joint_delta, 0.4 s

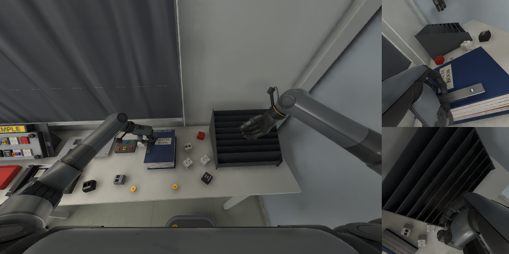R joints 20 76 -23 115 97 -80 122, 500 -250 253, -3 87 -50, 2 -50 -87, 13, tips 17 32 123, 25 62 125, 6 61 125, -14 62 121. L joints 19 47 -24 90 88 -67 -56, 536 235 91, -6 -11 -99, -32 94 -9, 6, tips 17 -30 107, 25 -59 109, 6 -45 63, -14 -43 56. Torso joints 722. Base. Head 0 50. Camera 127 0 722, 64 0 -77, 0 -100 0

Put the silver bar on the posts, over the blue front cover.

R501499499499500499500501t500500500i500500500m500500500r500500500 L501494496489498503492494t501495498i499506496m500500500r500500500 B500500500
